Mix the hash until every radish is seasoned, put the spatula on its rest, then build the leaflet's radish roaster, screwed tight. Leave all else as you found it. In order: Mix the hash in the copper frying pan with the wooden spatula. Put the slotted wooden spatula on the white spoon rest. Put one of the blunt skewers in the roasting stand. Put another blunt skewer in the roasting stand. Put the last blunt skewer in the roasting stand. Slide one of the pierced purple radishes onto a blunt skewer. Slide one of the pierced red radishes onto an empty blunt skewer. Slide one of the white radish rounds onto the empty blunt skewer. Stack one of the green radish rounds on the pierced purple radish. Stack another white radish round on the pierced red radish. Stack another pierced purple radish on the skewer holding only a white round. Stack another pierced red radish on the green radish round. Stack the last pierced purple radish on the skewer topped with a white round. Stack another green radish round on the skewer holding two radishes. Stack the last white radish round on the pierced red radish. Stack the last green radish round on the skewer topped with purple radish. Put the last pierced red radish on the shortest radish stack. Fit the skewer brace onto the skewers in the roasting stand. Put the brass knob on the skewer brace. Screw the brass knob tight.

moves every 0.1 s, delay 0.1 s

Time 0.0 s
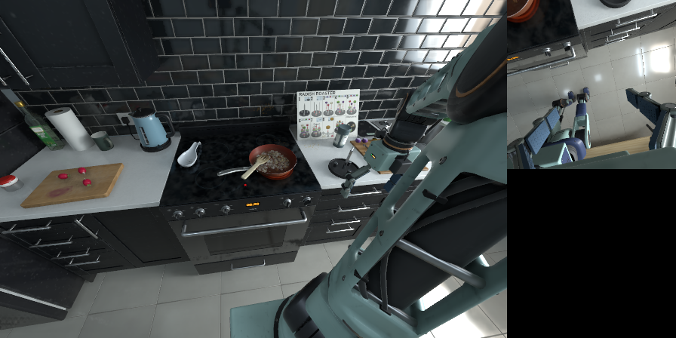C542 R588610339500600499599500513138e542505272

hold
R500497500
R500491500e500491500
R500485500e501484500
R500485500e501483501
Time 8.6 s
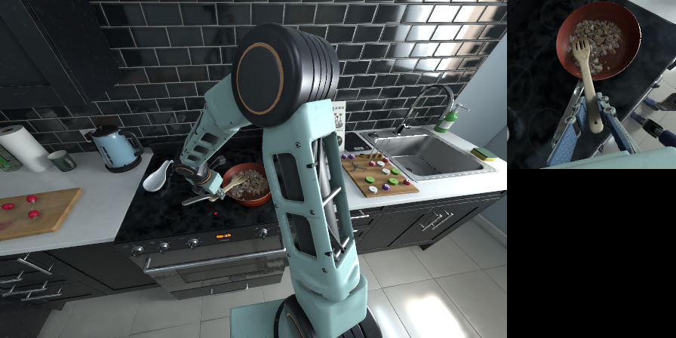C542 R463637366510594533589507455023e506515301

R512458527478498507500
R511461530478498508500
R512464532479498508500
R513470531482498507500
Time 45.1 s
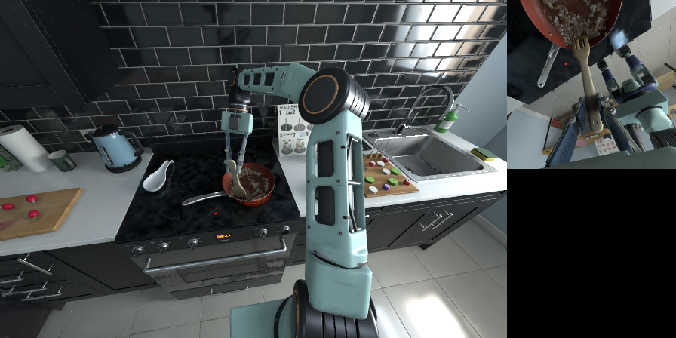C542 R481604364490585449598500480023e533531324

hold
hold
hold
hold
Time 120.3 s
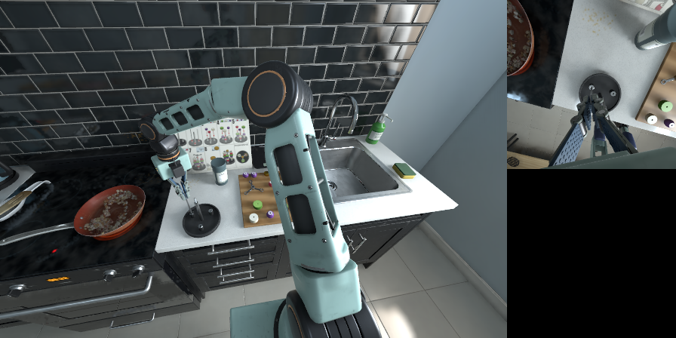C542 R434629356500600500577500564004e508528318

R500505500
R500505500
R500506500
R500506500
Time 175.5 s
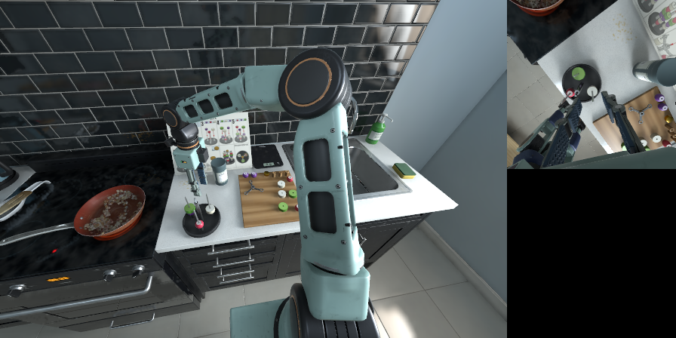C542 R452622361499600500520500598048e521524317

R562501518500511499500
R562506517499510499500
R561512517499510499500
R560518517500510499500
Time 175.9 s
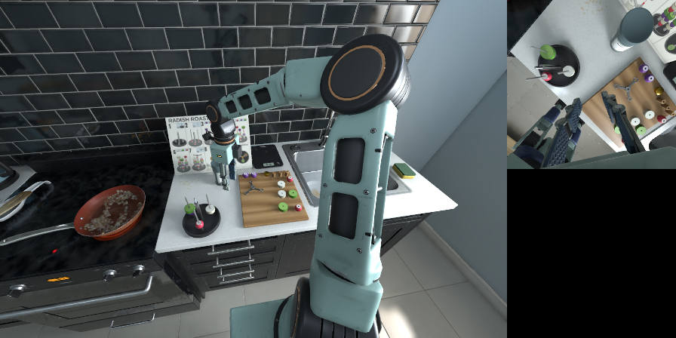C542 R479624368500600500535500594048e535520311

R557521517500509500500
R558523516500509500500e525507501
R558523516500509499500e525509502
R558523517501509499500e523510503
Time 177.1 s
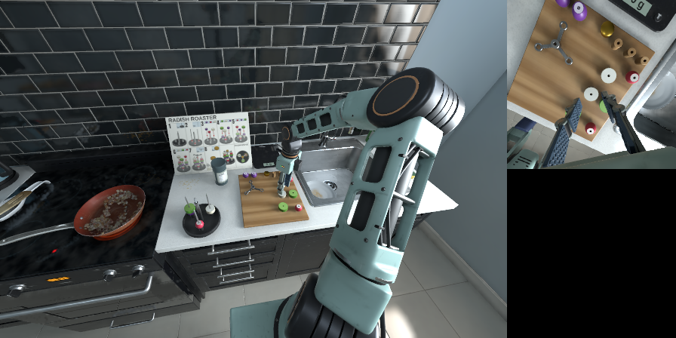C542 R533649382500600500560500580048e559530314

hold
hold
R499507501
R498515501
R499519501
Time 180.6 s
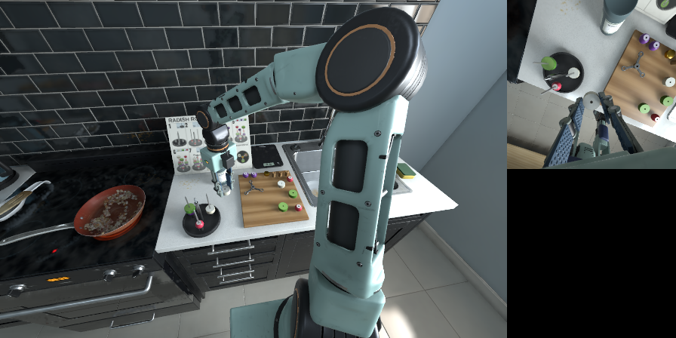C542 R469622355501600500568499573036e529514303

R452502478500503501500
R459502481
R470501487500501501500
R480501491
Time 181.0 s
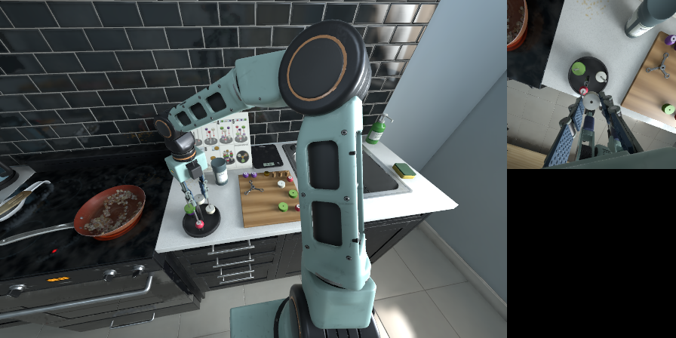C542 R448622346501600500571499571036e518517307

R490500496
hold
R500500500
hold
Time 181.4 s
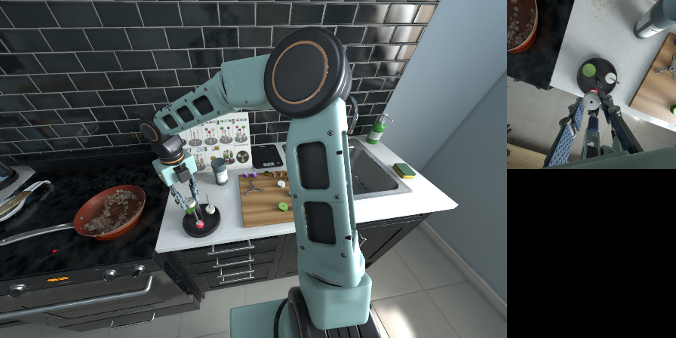C542 R443622344500600500571500570036e515518308

hold
R504505495
R508510491
R508512493
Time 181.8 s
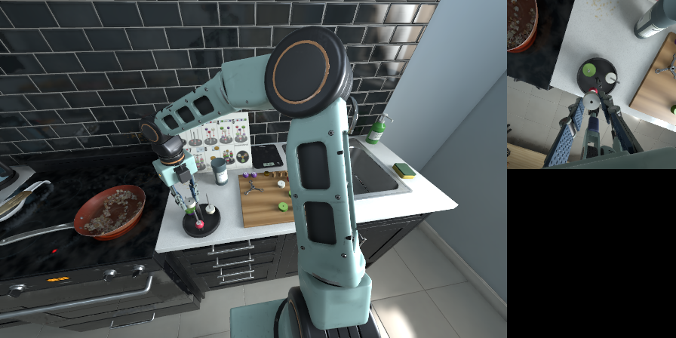C542 R443623343500600500571500570036e516517307

R504512496
R501515499
R500518500
R501526500
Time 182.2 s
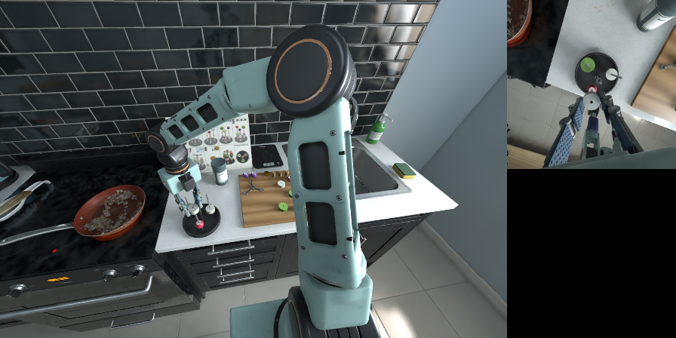C542 R445629341500600500571500570036e516517307

R501533499500500500500
R501533499e494512516
R501526500
R501518500
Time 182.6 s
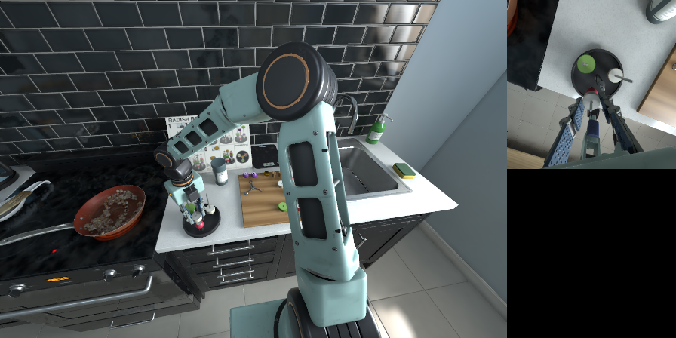C542 R446642341500600500571500570036e513522313

R500512500500500500511
R500506500
R500502500
hold
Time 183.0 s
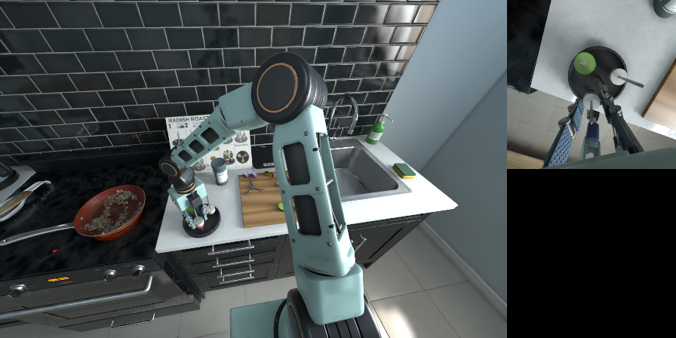C542 R446648341500600500571500570043e512525316

hold
hold
R500487500
R500471500
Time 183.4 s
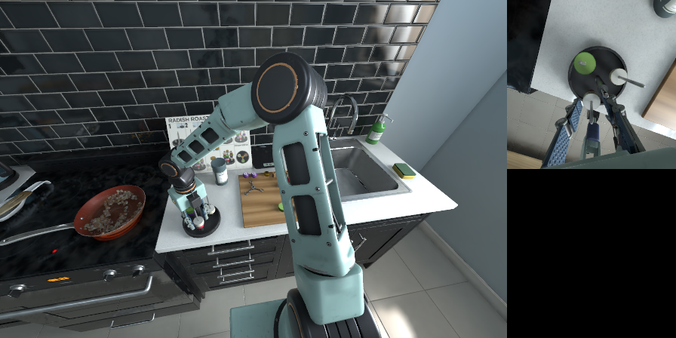C542 R446648340500600500571500570047e511525316

R500455500
R501449502500500500493
R509456515
R517469529500499500500
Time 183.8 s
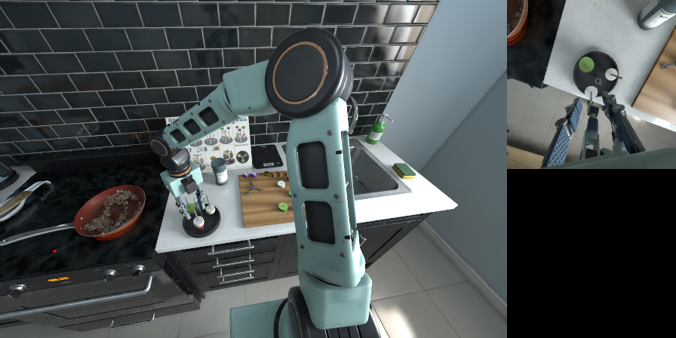C542 R446628342500600501571500570045e516518308

R524485542499498500500e517506511
R529494551e517512520
R531499554500499500500e514515521
R531500554500498500500e512516521
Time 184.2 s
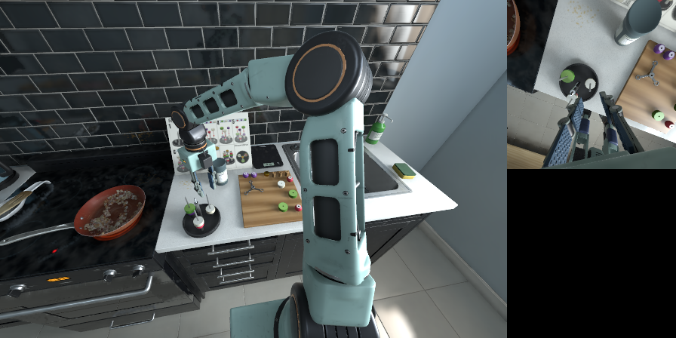C542 R457622360500600500570501572040e523519310

R531500553e511517521
R530499553501498499500e510518522
R530499553
R530501553501498500500
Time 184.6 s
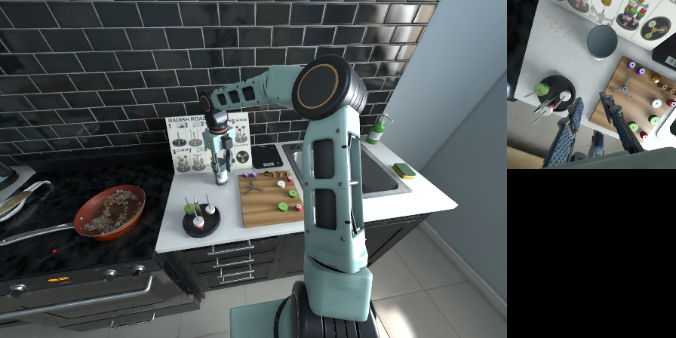C542 R471622383500600499567500574040e528526320

R529508551501498500500
R528517549501498500500
R523532541501496500500
R519544533501495500500
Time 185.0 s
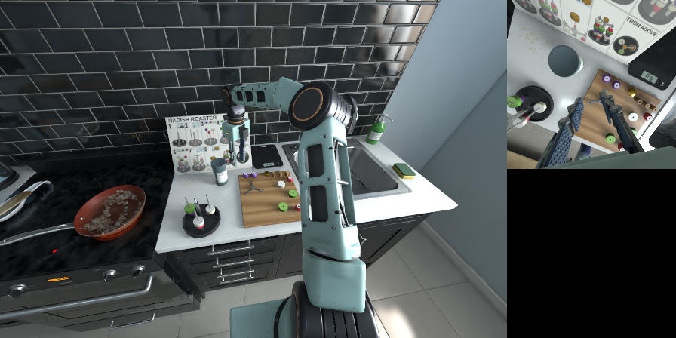C542 R483627404500600499565501576040e530538330

R513546524501495500500
R509541518502496499500
R504530510
R502521504e503512505
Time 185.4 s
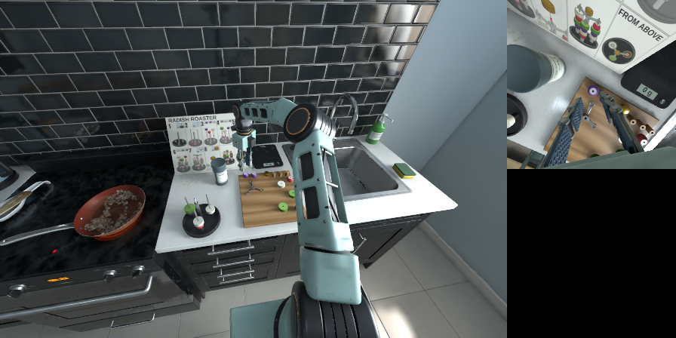C542 R489645414500600499560500580040e530552339

R500511501e504507503
Re501501501
hold
hold
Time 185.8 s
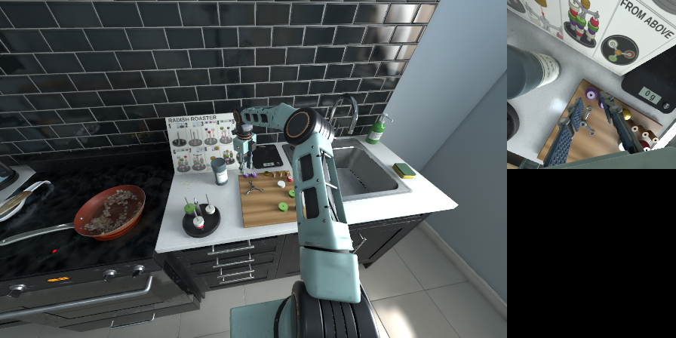C542 R489649414500600500560500580040e531555340

hold
R499507501
R498514501
R499519501
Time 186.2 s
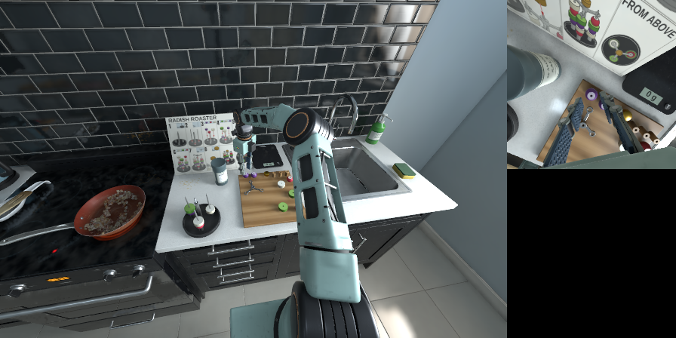C542 R489651415500600500560500580040e530555341

R500519501
R500516500
R499512500
R500507500
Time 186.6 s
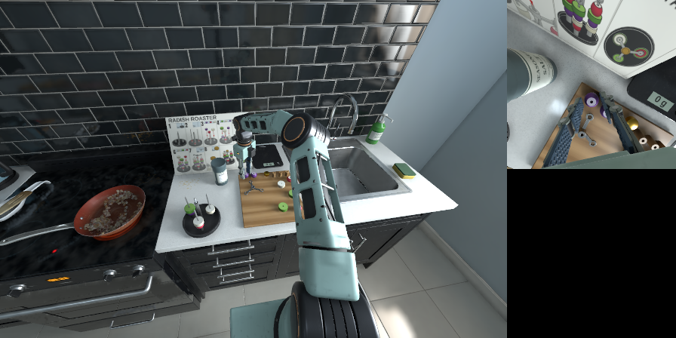C542 R489658415500600500560500580040e530559342

hold
hold
R500500500500500500484
R500500500
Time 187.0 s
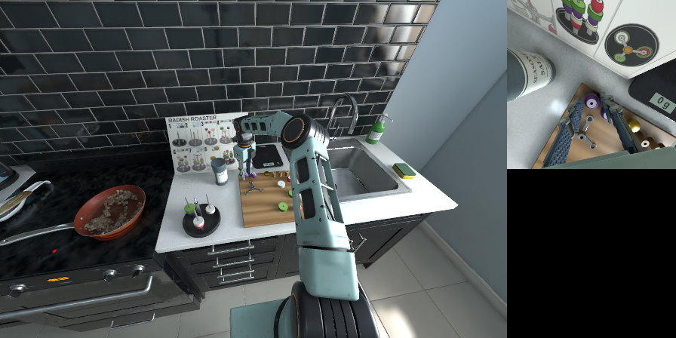C542 R489660415500600500560500580040e530560342

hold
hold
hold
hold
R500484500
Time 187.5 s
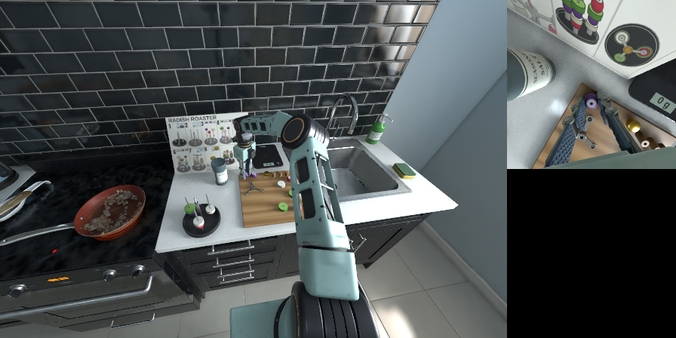C542 R489660415500600500560500580027e530560342

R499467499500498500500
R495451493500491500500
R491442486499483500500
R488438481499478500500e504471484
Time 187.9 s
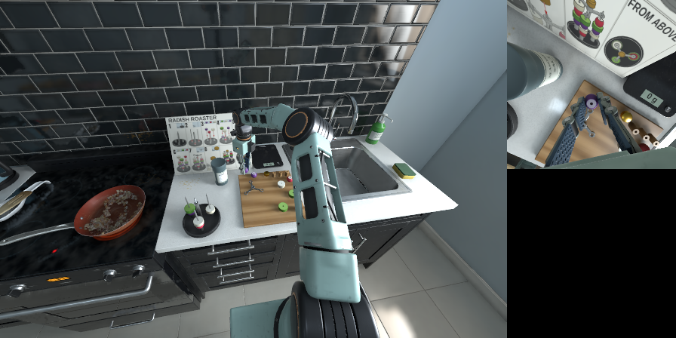C542 R488647414500600501555499583027e530553339

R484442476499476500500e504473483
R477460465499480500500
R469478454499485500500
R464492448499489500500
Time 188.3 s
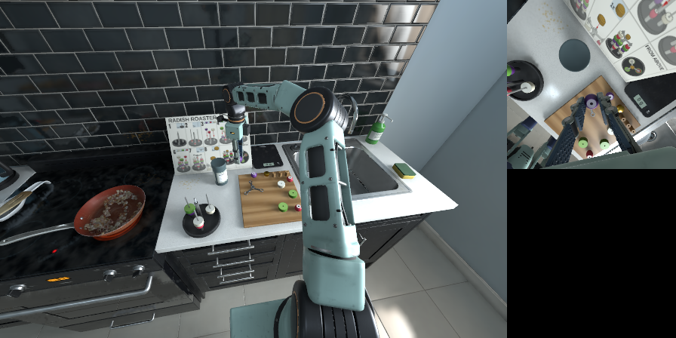C542 R480624403500600500526500596028e531540332

R463499445499490500500
R463502444499491500500
R464502445499491500500e491485486
R466502449499492500500e491489489
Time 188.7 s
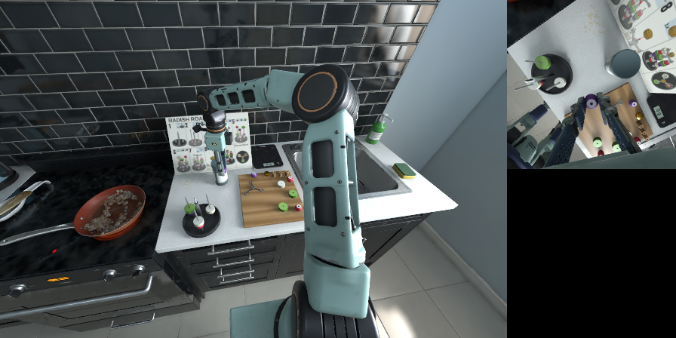C542 R465622380500600501511499599027e528529323

R471501457499494500500e490492491
R478501467499496500500
R485501478
R493501489499499501500
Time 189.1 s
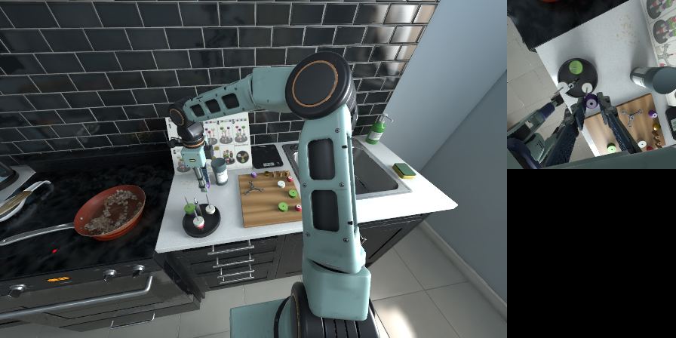C542 R452622361501600501501499600027e524525318

R498500498
hold
hold
hold
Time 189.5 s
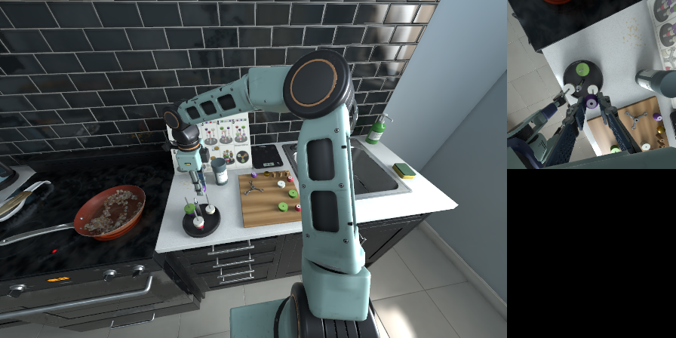C542 R450623358500600500500500600027e523525318

R505506501
R509512502
R508514502
R503513501
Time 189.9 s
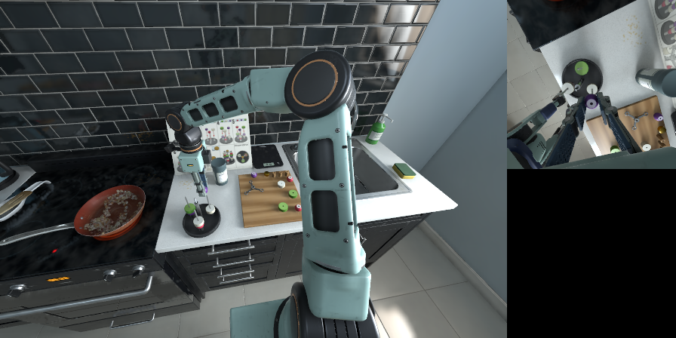C542 R452625359500600500500500600027e524525318

R500516500
R500521500
R500529500
R501536500
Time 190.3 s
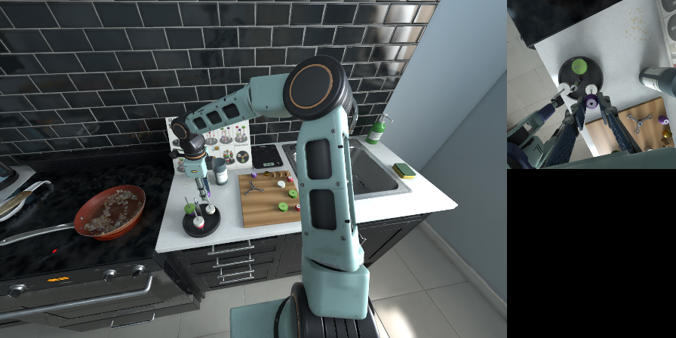C542 R453632359500600500500500600027e524527321

R500533499501500500500e496513512
R500526499
R500519500
R500513500500500500512
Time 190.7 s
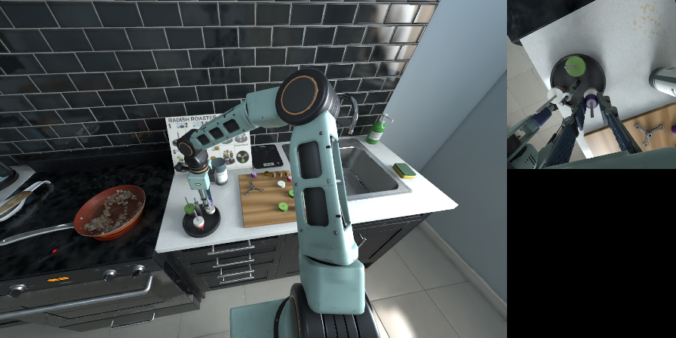C542 R453646359500600500500500600027e522532326

R500507500
hold
hold
hold
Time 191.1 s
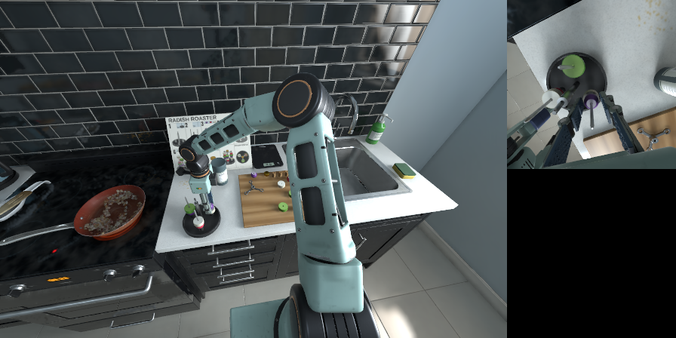C542 R453650359500600500500500600039e521534327

hold
R500486500
R500471500
R500454499
R502447499
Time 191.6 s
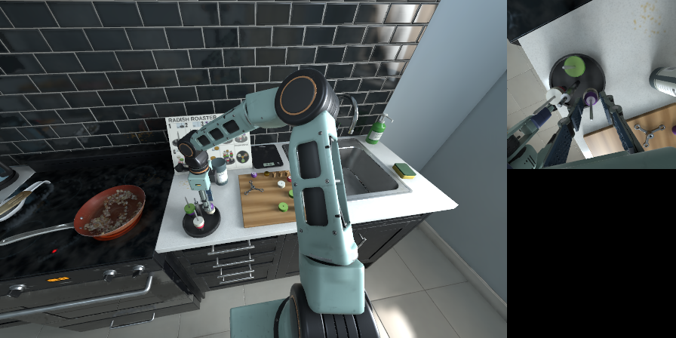C542 R453644359500600500500500600039e522531324

R514450501
R530463501e525482479
R547480502e533484479
R557494503e534486477
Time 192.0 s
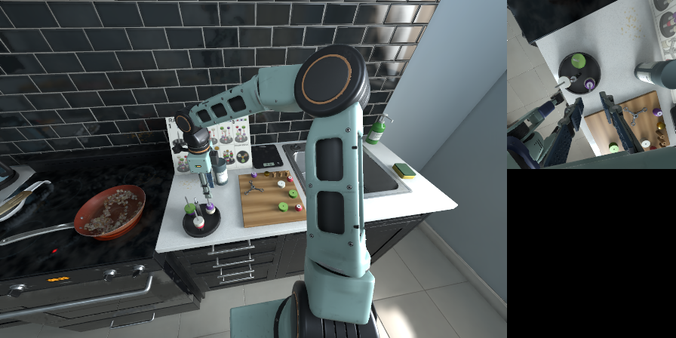C542 R459624359500600501500499600039e529522315

R561504502e533489477
R562509502e531492479
R561514503e528495483
R559518503e525498486
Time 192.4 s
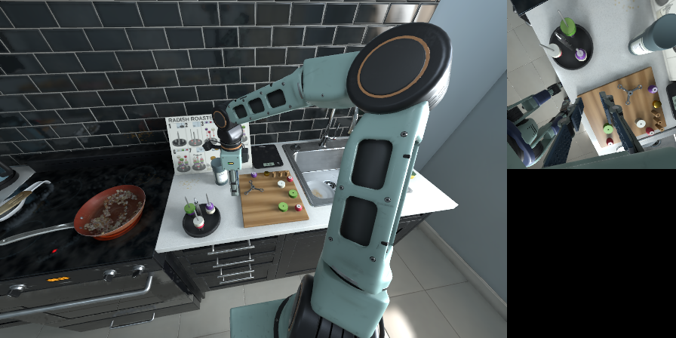C542 R485624360500600500500500600039e543517305

R559520503500501499500e525500488
R559519503
R559519503
R559519503
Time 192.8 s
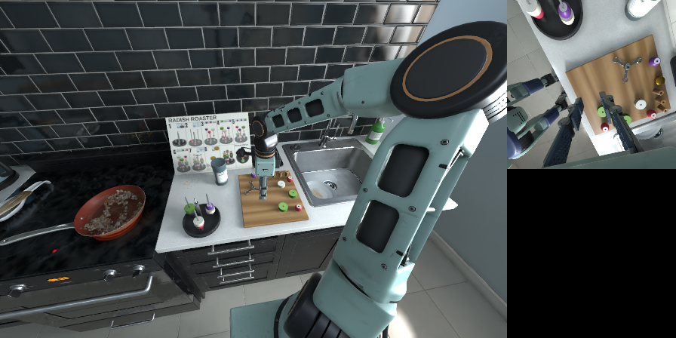C542 R510632361500600500501500600039e554517299

R560519502
R557518502e526510493
R551519502
R542519502
